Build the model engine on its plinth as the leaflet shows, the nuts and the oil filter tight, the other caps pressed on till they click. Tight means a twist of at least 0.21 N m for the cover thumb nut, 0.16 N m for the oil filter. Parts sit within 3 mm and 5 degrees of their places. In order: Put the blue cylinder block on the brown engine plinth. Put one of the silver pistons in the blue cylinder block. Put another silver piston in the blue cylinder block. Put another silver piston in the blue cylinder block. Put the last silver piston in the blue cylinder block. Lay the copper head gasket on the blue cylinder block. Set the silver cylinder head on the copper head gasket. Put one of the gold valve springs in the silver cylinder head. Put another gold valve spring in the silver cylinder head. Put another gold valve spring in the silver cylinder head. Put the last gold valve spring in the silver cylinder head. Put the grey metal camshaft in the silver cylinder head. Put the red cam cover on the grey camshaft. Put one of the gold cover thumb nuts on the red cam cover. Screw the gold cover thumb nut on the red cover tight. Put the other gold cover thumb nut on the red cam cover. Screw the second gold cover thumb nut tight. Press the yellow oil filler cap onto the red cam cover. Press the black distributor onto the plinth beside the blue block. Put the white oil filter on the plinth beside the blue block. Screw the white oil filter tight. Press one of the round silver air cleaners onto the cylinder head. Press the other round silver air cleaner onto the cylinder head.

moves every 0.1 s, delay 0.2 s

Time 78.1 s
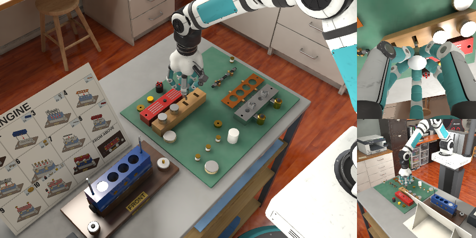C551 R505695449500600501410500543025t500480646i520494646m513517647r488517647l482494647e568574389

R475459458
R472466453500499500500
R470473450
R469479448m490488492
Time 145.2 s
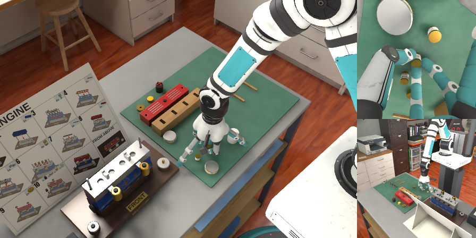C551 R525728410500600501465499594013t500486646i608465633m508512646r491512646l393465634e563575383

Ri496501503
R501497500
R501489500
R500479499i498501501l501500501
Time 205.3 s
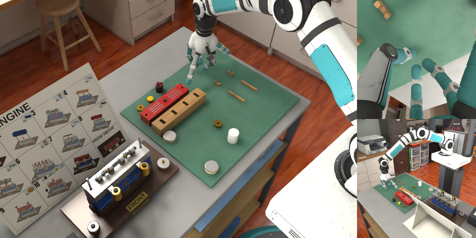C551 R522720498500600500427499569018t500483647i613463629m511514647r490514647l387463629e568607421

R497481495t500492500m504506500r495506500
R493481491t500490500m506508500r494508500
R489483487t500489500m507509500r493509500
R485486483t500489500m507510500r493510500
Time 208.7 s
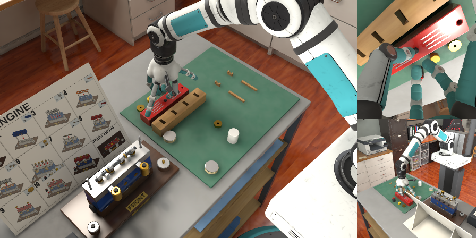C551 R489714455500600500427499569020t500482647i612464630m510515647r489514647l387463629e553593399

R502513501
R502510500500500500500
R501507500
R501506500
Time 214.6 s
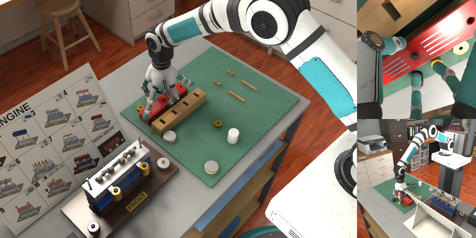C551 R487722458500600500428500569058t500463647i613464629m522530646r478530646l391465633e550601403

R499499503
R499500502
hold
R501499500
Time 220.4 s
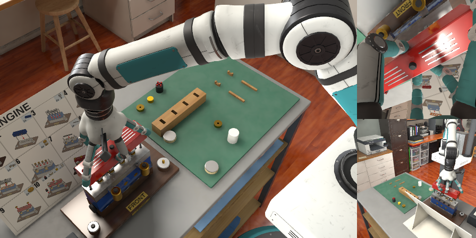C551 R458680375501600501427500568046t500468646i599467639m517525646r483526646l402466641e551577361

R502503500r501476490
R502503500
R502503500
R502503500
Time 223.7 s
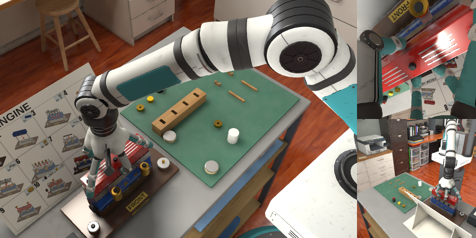C551 R458694375501600501427500568058t500462646i600467639m521530646r478530646l402466641e546581361

R501469500i504499498m501500500r500501500l494499496
R501470500t500499500i507498496m501501500r499501500l490498493
R501476500i508498495l493499495
R502486500i508497494m501501500l491498493
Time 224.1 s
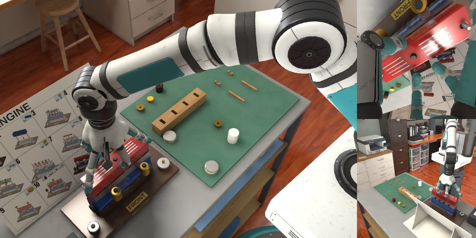C551 R458684375500600501427499568057t500463646i601467638m521530646r479530646l401466640e550578361

R502493500i507498494l492498493
hold
Ri503499497l496499496
hold
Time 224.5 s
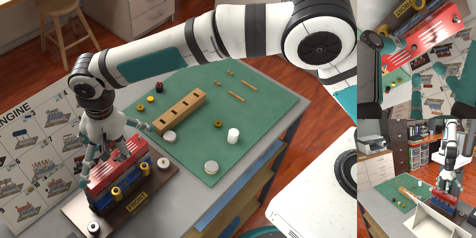C551 R458679375501600501427500568060t500462646i611464631m522531646r478531646l391464632e551577360

Rt500497501i500500501m502502501r498502501l497500497
Rt500485504i493502506m509512504r491512504l504502503
Rt500468504i483505512m520527504r480527504l513505509
Rt500460501i477507515m526535500r474535500l519506512
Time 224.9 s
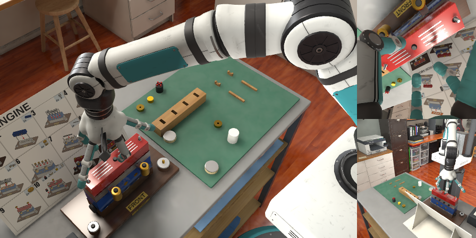C551 R458679375501600501427500568069t500457648i611464631m525534648r475534648l393465634e551577360

Rt500467497i481506511m521529496r479530496l516505508
Rt500480496i488504506
Rt500490497m505507497
Rr498502499
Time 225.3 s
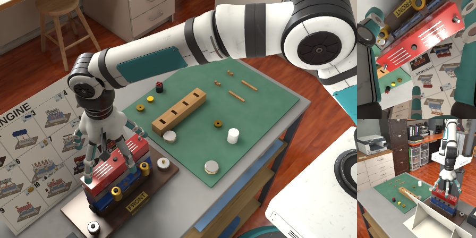C551 R458679375501600501427500568158t500412647i587472646m552571647r448572647l415473648e551577360

Rt500499500
hold
R501498500t500505500i496502500m498497500r502497500l503501500
R501496501t500509500i493503500m496494500r504494500l507502500
R502494503t500510500i491503500m494492500r506492500l509503500
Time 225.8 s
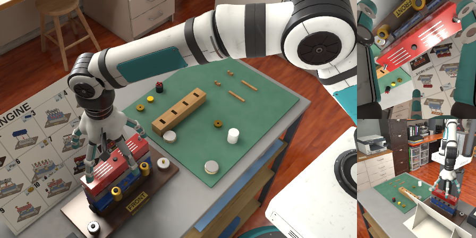C551 R458679375501600501427500568158t500410647i585472646m553572646r447572647l415472647e551577360

R503493506t500509500i491503500m494492500r506492500l509503500
R503494510t500507500i490503500m494492500r506492500l509503500
R503495513500501500500t500506500i490503500m494492500r506492500l510503500
R504496515t500505500i490503500m493491500r506491500l510503500
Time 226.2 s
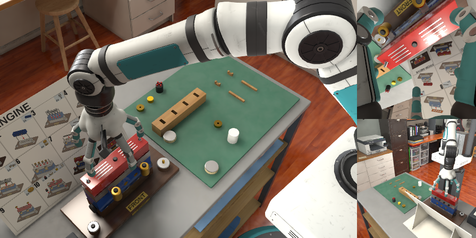C551 R459677377501600501427500568138t500423647i574476647m545562647r455562647l426476647e552576361

R504497517t500506500i489503500m493491500r506491500l510503500
R504497520500501501500t500507500i489503500m493491500r506491500l510503500
R504499522t500508500i489504500m493491500r507491500l510503500
R505500523500501500500t500508500i489504500m493491500r507491500l510503500
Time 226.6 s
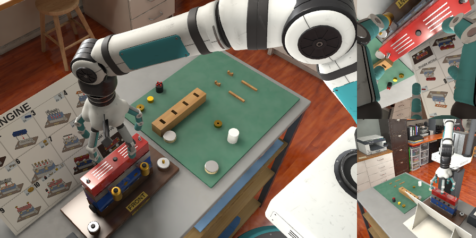C551 R460676385500600501428499569112t500432647i559481647m536550647r463550647l440480647e553576364

R505501524t500508500i489504500m493491500r507491500l511504500
R505501524500501500500t500508500i489503500m494491500r507491500l511504500
R505501524t500508500i489503500m494490500r507491500l511504500
R504502524500501500500t500509500i489504500m493490500r507490500l511503500
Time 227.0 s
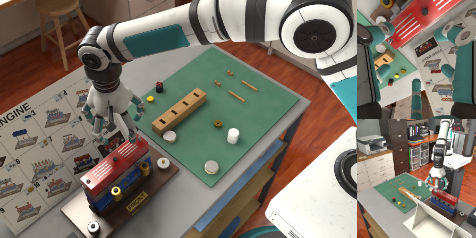C551 R461677395501600501429500570087t500442647i546485647m528539647r471540647l452485647e553577368

R504503523t500510500i489504500m493490500r507490500l511503500
R505504523500501500500t500511500i489504500m493491500r507490500l511503500
R505503523500501501500t500511500i489503500m493491500r507491500l511504500
R505504524500501501500t500511499i495502499m496495499r504495499l506502499
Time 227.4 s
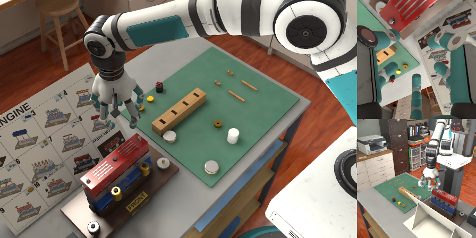C551 R462678404501600500429500571064t500453647i535489647m521529647r479529647l464488647e552579373

R504505523t500511499i495502499m497496499r503495499l506502499
R504506523500501500500t500511500i496501500l505502500
R504506523t500503500i499500500m500499500r501499500l501501500
R505506523t500506497i490503496m493491496r507491496l511504496
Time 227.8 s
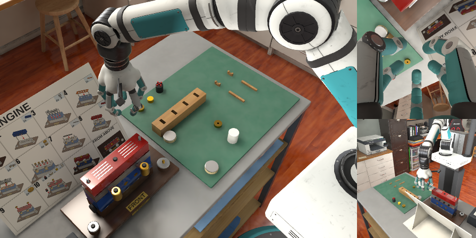C551 R463681416500600500430500572040t500469647i526492646m516522646r484521646l473491647e551582377

R505507522500501500500t500502499i499500500m500500501r501500500l502500499
R504507522i499500499m499499499r501499499l503501499
R504509522500501501500t500510497i488504494m493490494r507490494l512504494
R505509522t500519490i475508484m484478484r515478484l525508484
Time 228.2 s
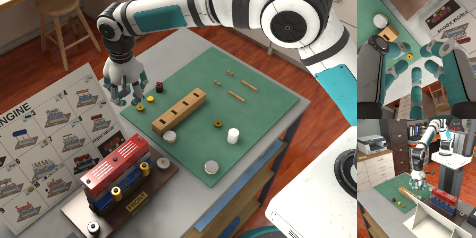C551 R465684425500600500431500573032t500472645i522493645m513518645r487518645l479493645e550585382

R505509521501501500500t500521488i473509482m484478482r516478482l526508482
R504510521t500492505i514496507m508512507r491512507l486496507
R504511520m510514509
R504513520m509512507l483497508
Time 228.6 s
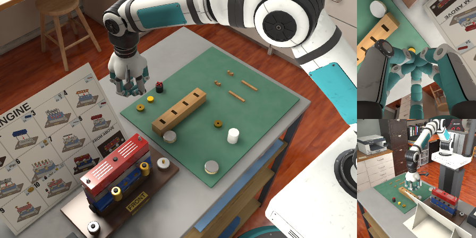C551 R466689435500600500432500573008t500485641i508496638m507509640r494508639l492496639e548589387

R504513519m504505502l493498503
R504515518
R504516517i501500501
R504517515
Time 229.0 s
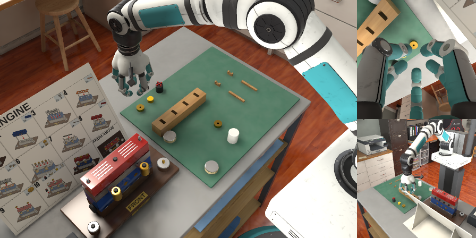C551 R467695443500600500432500573034t500475646i523492646m515520646r485520646l476493646e547594392

R503517513
R503517511
R502515509
R502514506
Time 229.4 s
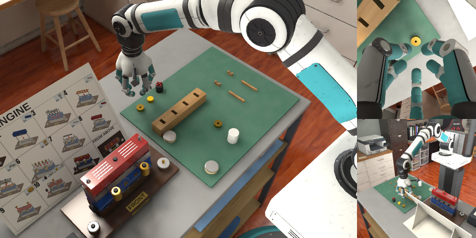C551 R468704450500600500432500573034t500475646i524492647m515520646r485520646l476492646e545600396

R502513503
R502511502
R502508501
R501506501500501501500
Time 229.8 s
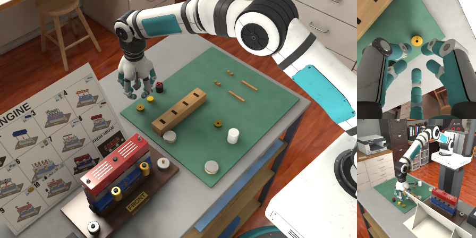C551 R468709451500600500432500573034t500475646i524492647m515520646r485520646l476492646e544604398

R502505500499502501500
R502503500499502500500
R501501500500501500500
R501499500
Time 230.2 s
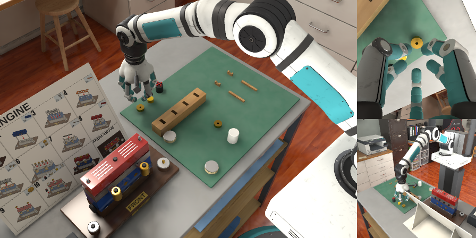C551 R468712452500600500434500575034t500475646i524492647m515520646r485520646l476492646e543605398

hold
hold
R501508500
R501517501
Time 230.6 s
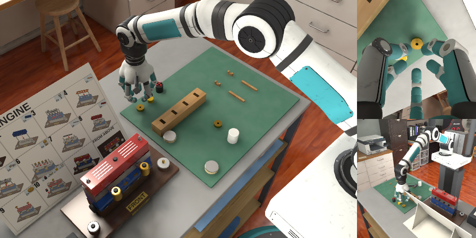C551 R468712452500600500434500575034t500475646i524492647m515520646r485520646l476492646e543605398

R501525501
R501527501
R501524500501500500500
R501518500
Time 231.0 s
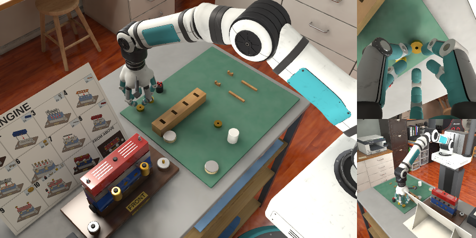C551 R468721452500600500434500575034t500475646i524492647m515520646r485520646l476492646e541611400

R502513499
R502510500
hold
R501501500
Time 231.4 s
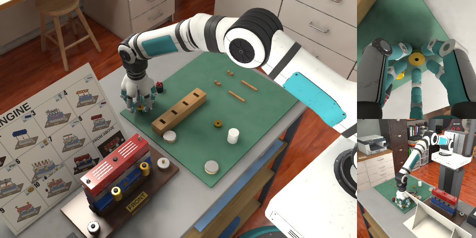C551 R468729452500600501434500575034t500475646i524492647m515520646r485520646l476492646e540615401

hold
Rt500503500i497501500m498498500r502498500l503501500
Rt500507500i493502500m496495500r504495500l506502500
Rt500510500i490503500m494493500r505493500l509503500
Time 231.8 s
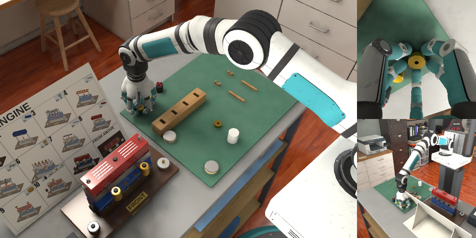C551 R468730452500600501434500575032t500476647i523493647m514519646r486520646l478493646e540615401

Ri495502500m494492500r506491500l509503500
Rt500501499i498501499m500499499r501499499l501500499
Rt500506496i491503495m496493495r505493495l508502495
Rt500512493i484505490m491487490r509487490l514505490
